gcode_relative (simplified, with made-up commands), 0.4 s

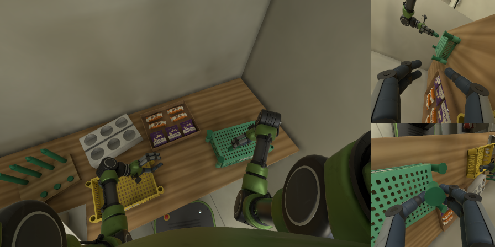R 398 -317 172, -7 59 -80, -11 80 60, 17, tips 0 -17 144, 12 20 146, -12 15 145. L 380 87 151, 23 -97 -4, -33 -4 -94, 45, tips 0 32 145, 12 -31 147, -12 -31 146. Base. Camera 99 -10 973, 50 -7 -86, -14 -99 0

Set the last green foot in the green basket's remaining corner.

T1 G91 G1 X0.4 Y-110.8 Z-0.1 A-17.9 B-2.7 C8.9 S2.0
T1 M100 (index) 0.0 -1.3 -0.7
T1 M100 (middle) 0.0 1.1 0.2
T2 G91 G1 X-1.2 Y5.1 Z-0.4 A0.0 B0.0 C0.0 S45.7
